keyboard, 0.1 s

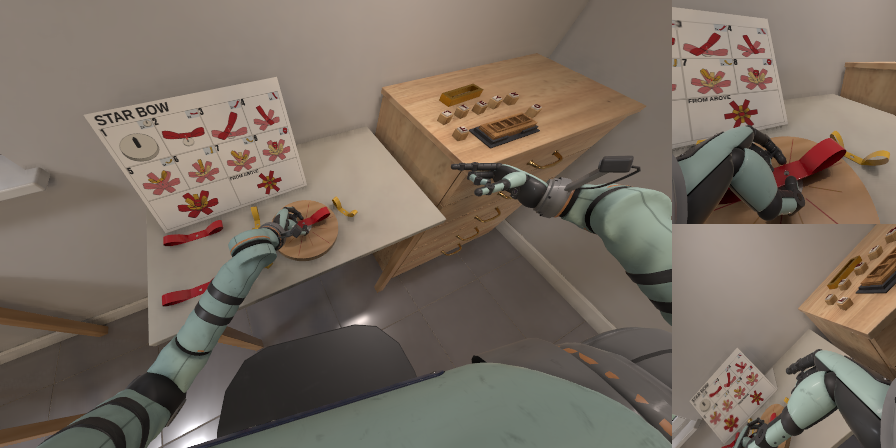R 244 289 286, -100 7 0, 3 34 94, 61, tips 13 -11 103, 13 89 104, 5 37 63. L -71 518 331, 63 72 29, 42 0 -91, 11, tips 15 -22 91, 15 -54 92, 5 -37 55. Base. Camera 553, 2 84 54, 100 -3 0

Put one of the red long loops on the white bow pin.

R> x1 L> f3 x11
